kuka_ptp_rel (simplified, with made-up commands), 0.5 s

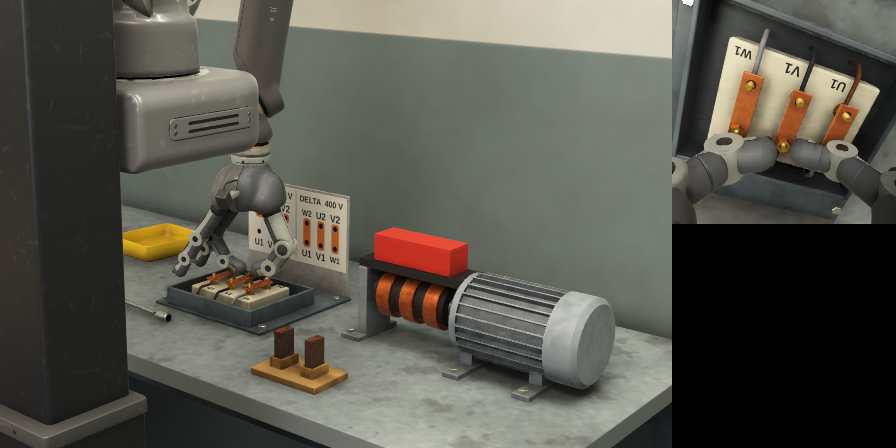R joints -15 60 18 107 -51 22 -45, 481 253 53, -1 3 -100, -28 96 3, 9, tips 0 -18 159, 30 103 173, 0 15 162, -30 103 173. Torso joints 941. Base. Camera -714 -910 573, 74 62 -26, 64 -77 1

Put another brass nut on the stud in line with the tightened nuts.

PTP_REL {A1 3.81, A2 -4.65, A3 2.95, A4 2.48, A5 0.83, A6 3.53, A7 -4.01}
GRIP(12.8)
SET_thumb({thumb_x 0.0, thumb_y -0.5, thumb_z -1.0})
SET_index({index_x 0.0, index_y 16.6, index_z -12.7})
SET_middle({middle_x 0.0, middle_y 0.3, middle_z -1.0})
SET_ring({ring_x 0.0, ring_y 19.7, ring_z -14.4})
